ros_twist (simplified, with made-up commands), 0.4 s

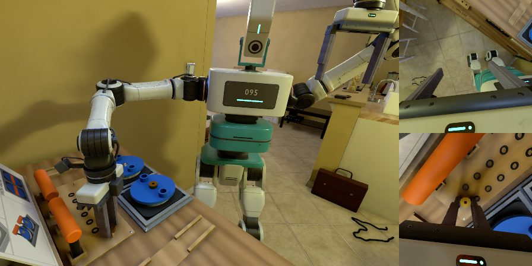R 489 -413 823, 0 0 -100, -100 5 0, 31. L 294 220 1249, 0 0 -100, 0 -100 0, 128. Base. Camera 866 -182 1272, -93 0 -37, -3 100 7

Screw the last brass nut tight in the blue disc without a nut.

right_twist: {linear: {x: 0.000, y: 0.000, z: 0.030}, angular: {x: 0.00, y: 0.00, z: 0.02}}
right_gripper: {position: 0.020}
left_twist: {linear: {x: 0.000, y: 0.000, z: 0.000}, angular: {x: 0.00, y: 0.00, z: 0.00}}
left_gripper: {position: 0.128}
cmd_vel: {linear: {x: 0.000, y: 0.000}, angular: {z: 0.000}}
